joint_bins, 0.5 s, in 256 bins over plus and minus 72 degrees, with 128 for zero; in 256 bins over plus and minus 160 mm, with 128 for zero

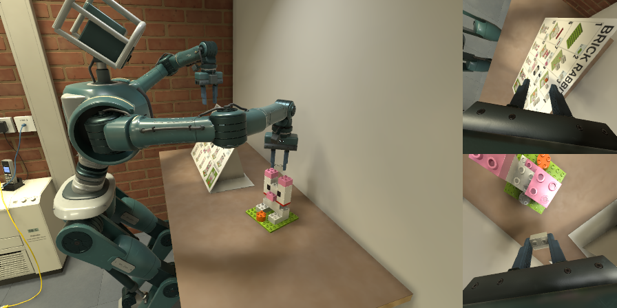R joints 96 28 -97 68 -83 88 -22, 575 -181 895, 0 1 -100, -88 48 1, 31. L joints 120 41 -92 103 -63 103 -9, 406 163 1076, 0 0 -100, 96 28 0, 40. Torso joints 312. Base. Camera 163 -903 1287, 28 88 -39, 95 -31 0

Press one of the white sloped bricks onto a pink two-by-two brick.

136 146 132 143 130 138 70 47 128 128 128 128 128 128 128 94 129 128 128 128
